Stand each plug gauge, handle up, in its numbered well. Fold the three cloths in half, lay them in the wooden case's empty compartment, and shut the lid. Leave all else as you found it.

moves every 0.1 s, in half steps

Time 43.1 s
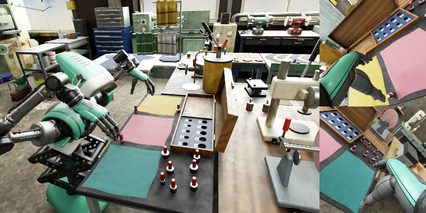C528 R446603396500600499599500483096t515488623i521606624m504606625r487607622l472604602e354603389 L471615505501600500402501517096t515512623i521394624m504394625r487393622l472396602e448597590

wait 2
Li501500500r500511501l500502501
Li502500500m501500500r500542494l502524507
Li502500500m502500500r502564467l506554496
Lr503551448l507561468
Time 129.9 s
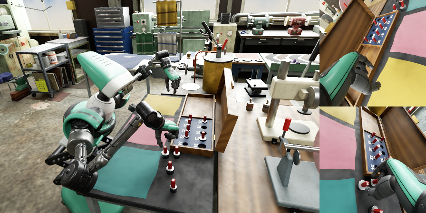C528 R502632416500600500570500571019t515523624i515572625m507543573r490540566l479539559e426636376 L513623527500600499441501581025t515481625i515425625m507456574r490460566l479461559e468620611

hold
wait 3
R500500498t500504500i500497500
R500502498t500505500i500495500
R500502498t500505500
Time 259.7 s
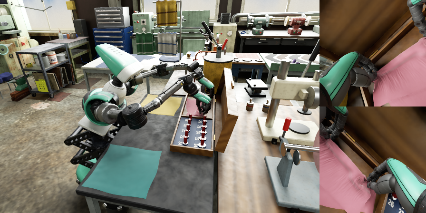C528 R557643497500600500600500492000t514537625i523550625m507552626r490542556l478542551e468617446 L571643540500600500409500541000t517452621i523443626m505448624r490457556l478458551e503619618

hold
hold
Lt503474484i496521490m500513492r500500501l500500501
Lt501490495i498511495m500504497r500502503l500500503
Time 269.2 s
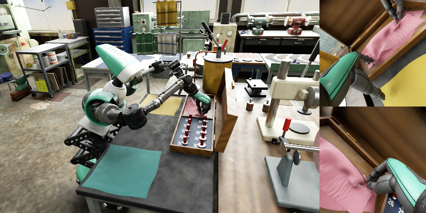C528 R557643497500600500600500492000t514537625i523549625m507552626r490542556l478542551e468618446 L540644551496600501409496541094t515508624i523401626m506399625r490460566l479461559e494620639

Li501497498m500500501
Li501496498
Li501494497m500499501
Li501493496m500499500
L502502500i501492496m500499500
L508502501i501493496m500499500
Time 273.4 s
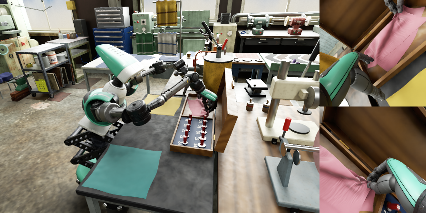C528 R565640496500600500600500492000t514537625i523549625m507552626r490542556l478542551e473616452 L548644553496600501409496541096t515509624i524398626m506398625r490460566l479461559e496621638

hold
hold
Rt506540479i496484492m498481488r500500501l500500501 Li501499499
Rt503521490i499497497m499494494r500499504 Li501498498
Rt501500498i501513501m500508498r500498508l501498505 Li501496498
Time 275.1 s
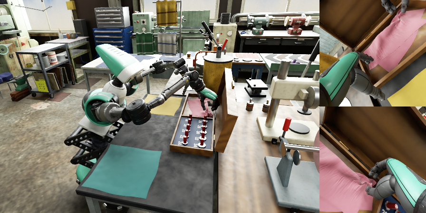C528 R565637496500600500600500492029t515525624i524569625m506569625r490541566l478539560e472615452 L548641553495600501409495541096t515508624i524398625m506398625r490460566l479461559e496620637

R494488501 L500480500t500499500m500501500
R492492501 L502480498t500494500i500506500m500506500
R490492502 L504480497t500488500i500511500m500512500
R486494502 L508484497t500488500i500511500m500512500
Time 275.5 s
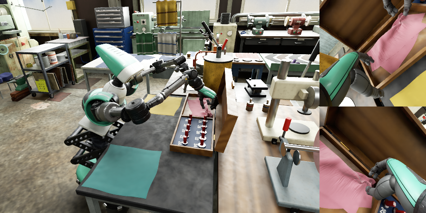C528 R563636496500600500600500492029t515525624i524569625m506569625r490541566l478539560e472614452 L549637553495600501409495541078t515500625i524407626m506407625r490460566l479461559e496618636

R484494501 L510488496t500489500i500510500m500512500
R484496501 L513492496500502498500t500488500i500511500m500512500
R484498501500500502500 L517494495t500487500i500511500m500512500
R482498503 L519496493500500498500t500489500i500511500m500512500
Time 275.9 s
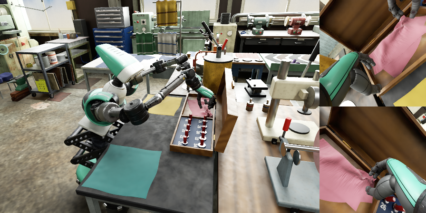C528 R560635496500600500600500492029t515525624i524569625m506569625r490541566l478539560e470614450 L552636552496600501409496542053t515487625i524418626m506420625r490460566l479461559e497618634

R484498503 L519498493499500496500t500490500i500512500m500511500
R484498501 L517498493t500492500i500506500m500505500
R484498501 L517498495t500498500i500506500m500504500
R486498502 L515496495500498498500i500502500m500501500
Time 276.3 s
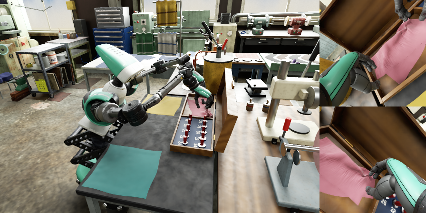C528 R556635497500600500600500492029t515525624i524569625m506569625r490541566l478539560e469614448 L556635550497600501409497542033t515478625i524429626m506430625r490460566l479461559e498618631

R488498502 L513496496t500494499i499506499m500505499r500500499
R490498502 L512496496500500498500t500498500i500501500m500501500r500500501
R492498501 L510498496t500494499i500503499m500503499r500500499
R494498501 L506498497500500498500t500501500i500498500m500498500r500500501
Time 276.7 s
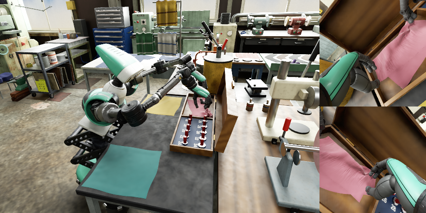C528 R554635497500600500600500492029t515525624i524569625m506569625r490541566l478539560e468614447 L559635549498600501409498541026t515474624i524433625m506433625r490460566l479461559e499617629

R494498501 L504498497
R496500501 Lm500498501
hold
R500500500 L500500500
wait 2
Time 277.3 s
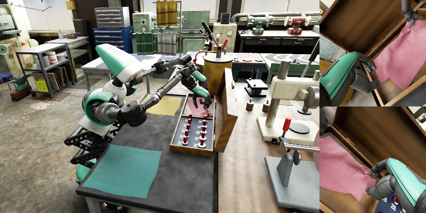C528 R554635497500600500600500492029t515525624i524569625m506569625r490541566l478539560e468614447 L559635549499600500409499541030t515475624i523431625m506430625r490460567l479461559e499617629

R498500500
R494502501500500498500 L500502500
R490506500 L500506502500496498500
R486508498500500498500 L500508502500494498500e497494505
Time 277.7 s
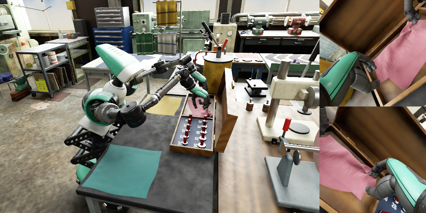C528 R553636497500600500600500492029t515525624i524569625m506569625r490541566l478539560e467615446 L560636549499600500408499540030t515475624i523431625m506430625r490460567l479461559e499618629

R482510499499502496500 L500510502499492496500
R480512499 L500512502499492496500
R480514499497500496500e485502484 L501516504500492498500
R480516499497500496500e483498485 L501518504500492498500
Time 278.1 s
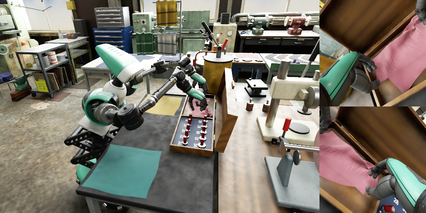C528 R549639497504600499600496492029t515525624i524569625m506569625r490541566l478539560e464616443 L560639550502600500406501534030t515475624i523431625m506431625r490460567l479461559e498617630

R480516499499502496500e483504483 L500516502500494498500
R484516499 L500514500500496498500
R492518499 L500514500
R498516500 L500512500
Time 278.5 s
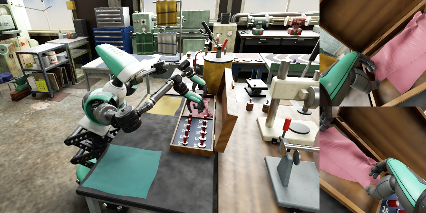C528 R546642497505600499599495491029t515525624i524569625m506569625r490541566l478539560e462617440 L560642550503600500405503532030t515475624i523431625m506431625r490460567l479461559e498619631

R498512500 L500510500
R498508500 L498506500
R500504500 L498504500
hold
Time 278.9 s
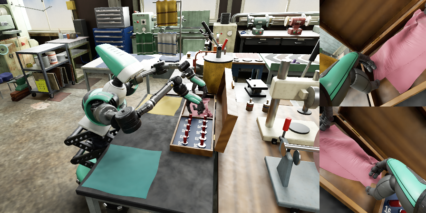C528 R546644497505600499599495491029t515525624i524569625m506569625r490541566l478539560e462618440 L560644550503600500405503532030t515475624i523431625m506431625r490460567l479461559e498620632

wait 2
R498500498
R498502498 L500502500
R500504500 L500504500
R500504500 L500506500
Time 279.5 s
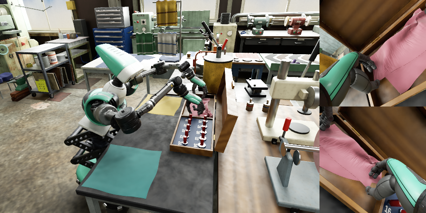C528 R546645497505600499599495491029t515525624i524569625m506569625r490541566l478539560e462618439 L560644550503600500405503532030t515475624i523431625m506431625r490460567l479461559e498620632

R500504500 L500504500
R500504500 L498506500
R500506500 Li501500500
R500506500 L500506500
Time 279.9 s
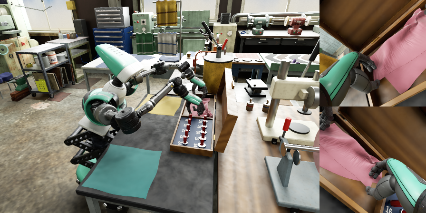C528 R546645497505600499599495491029t515525624i524569625m506569625r490541566l478539560e462619439 L560645550503600499405503532030t515475624i523430625m506431625r490460567l479461559e498620632

R500508500
L500508500i500500501
Rt500499501
Rt500498501
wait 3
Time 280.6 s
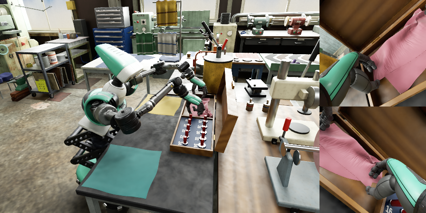C528 R546645497505600499599495491029t515525624i524569625m506569625r490541566l478539560e462619439 L560644550504600499405504532030t515475624i524431626m506431625r490460567l479461559e498620632

Rt501497500
hold
hold
Rt501497501
Rt501496501
Li500499500
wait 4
Rt502496501
hold
Rt502495501 Lt499501501
hold
Li500499500
Lt499501500
hold
hold
hold
Lt499502500
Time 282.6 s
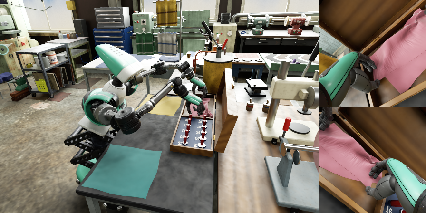C528 R546645497505600499599495491029t515525624i524569625m506569625r490541566l478539560e462619439 L560645550503600499405503532030t515475624i524431625m506431625r490460567l479461559e498620632

hold
hold
Rt501495501
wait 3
R500508502
hold
hold
Li501499501
Rt501495501
hold
hold
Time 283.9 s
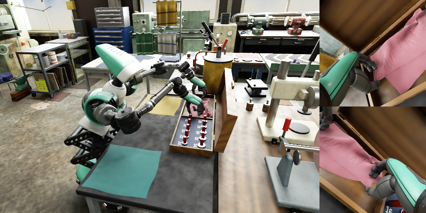C528 R546645497505600499599495491030t515524624i524569625m506569625r490541566l478539560e462619439 L560644550503600499405504532031t515476624i524432625m506431625r490460567l479461559e498620632

Lt499501500
hold
Rt502496501 Li500498500
hold
Li500497500
Lt500500501
hold
Lt501500500i500498501
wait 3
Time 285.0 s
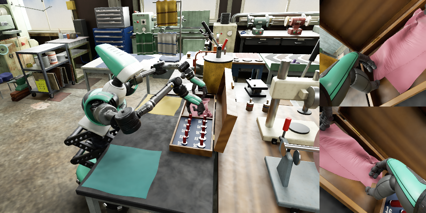C528 R546645497505600499599495491030t515524625i524569625m506569625r490541566l478539560e462619439 L560644550503600499405503532031t515476624i524430626m506431625r490460567l479461559e498620632

Rt502496501
hold
hold
hold
Rt501497500 Li500499500
hold
hold
hold
Li500500501
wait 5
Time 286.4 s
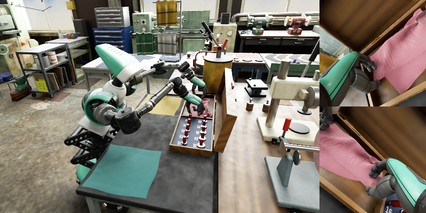C528 R546645497505600499599495491030t515524624i524569625m506569625r490541566l478539560e462619439 L560644550504600499405504532030t515476624i524431626m506431625r490460567l479461559e498620632

Li500500499
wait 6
Li500500501
hold
Rt501498500
hold
Rt501498501
hold
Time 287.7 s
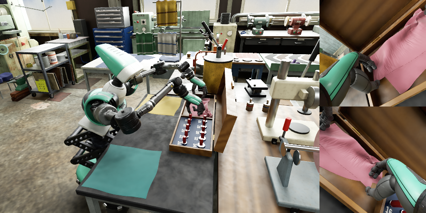C528 R546645497505600499599495491030t515524624i524569625m506569625r490541566l478539560e462619439 L560644550504600499405504532030t515476624i524431626m506431625r490460567l479461559e498620632

hold
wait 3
R502508500 L500508502500500500500
R502508500499500504500 L500508502499500496500
Rt501498500 L500508502499500496500
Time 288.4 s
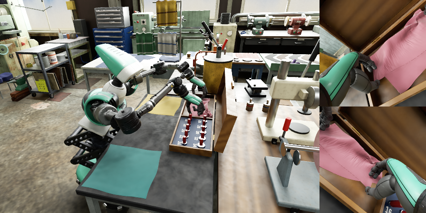C528 R546645497505600499599495491030t515524625i524569625m506569625r490541566l478539560e462619440 L560644550505600499405505532030t515476624i524431626m506431625r490460567l479461559e498621633

Rt501501500i500499500 Lt500499500i500502499m500501500
R502506502t500505499m500499500 L502508500t500498500i500503499m500502499r500500499
R504506501t501512497i500495499m500495499r500500498l501500498 L504508497500500500500t500492499i499506499m500505499r500500498l500500499
R506506501t502524493i499490498m500490497r500500497 L506508497500500498500t501482495i499510498m500509497r500500497l500500498
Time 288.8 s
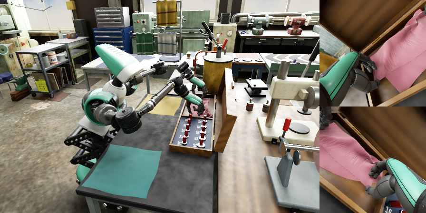C528 R546646497503600499600497491024t516529624i523568625m506568625r490541566l479539559e462618440 L560644550506600498405506532026t515474624i524434625m506433625r490460566l479461559e498621633

R506506499t503532487i498484495m499485494l501500497 L506506499t503468488i498516495m499515494r500500497l501500497
R504506499500500498500t503529486i498484494m499485493r500500497 L506504499t504466484i498518493m499516492r500500497
R504504499t502517492i499488496m499490496r500500497l500500498 L506504497t503478489i498513495m500512495r500500497l501499497
R504504499m500493498l500500498 L504504497500500498500r500500497
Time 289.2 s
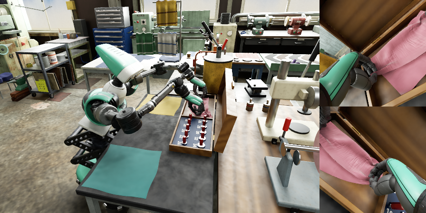C528 R547646497504600498599496491000t517550617i523560623m505552619r490540562l479540556e463619440 L561645549507600498405507532000t517456619i523441623m506443621r490460562l479461556e498621633

R504506501i498487496m500497500r500500497l500500498 L504504497i498515495r500500497l500500498
R506506501t502513494m500497500l501501498 L506506499t503478489i498516494m499510496r500500497l500500498
R506508501500500500500t501512495i498487496r500501497l501501498 L506506499i498517494m499511496l500500498
R506508499m500497500l500501498 L506508499t503477489i498517494r500499498l500499498
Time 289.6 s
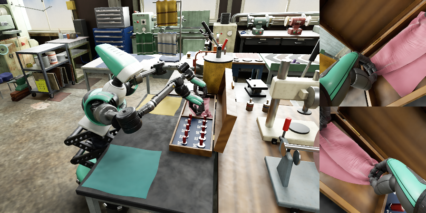C528 R548646497505600498599495491000t517550618i523560624m505551620r490541559l479540554e463619440 L562645549508600498406508532000t517456620i522441624m507445622r490460559l479460553e498621632

R506508499500500500500i498486495m500496499r500501498l500500498 L506508499500500500500t503476487i498518493m498512494
R508508499t502517491i497484494m500494498r500501498l500501498 L508508499t503473485i498520492m498513493r500499499l500499499
R508508499i496483494m500494497l500501499 L508510499t503472485m498514493r499499499l500499499
R508508499500500500500t503522487i496481493m500492496r500501499 L508508499
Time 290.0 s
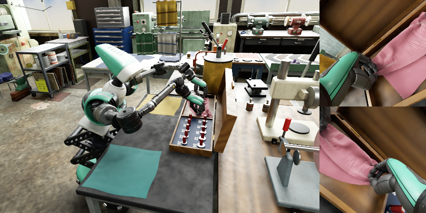C528 R549646497506600499599494491000t517550619i524559625m505549620r490542556l478541551e463619441 L563645549508600497406509532000t517456620i526445624m505446623r490459557l479459552e499621632

R506508499t503523486i496480492m500492496r499501499 L506508497500500500500t504472484i494518492m500514492r499499499l500499499
Rt504524485i497480491 Lt505473485i493515493m504513493r500499499
R504508499t503525485i496479491 Lm503514493
Rm498492496r500501500 Lt504473484i493515493m501515492r500498499
